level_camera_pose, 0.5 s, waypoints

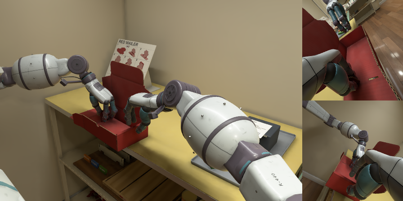R -57 430 784, -26 93 28, -63 -38 68, 27, tips 21 35 154, 30 81 155, 6 82 155. L -203 503 981, 6 99 11, -87 0 49, 0, tips 20 -45 153, 30 -61 154, 6 -67 154. Base. Camera 1377, 0 40 92, 100 0 0
R486608446474593528437462568027t500500500i500500500m500500500 L449626495506599511413500549000t500500500i500500500m500500500 B500500500

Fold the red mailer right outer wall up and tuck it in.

R486613446474593528437462568025m500499499 L449627495506599511413500549000t503489497i499505498m499503499
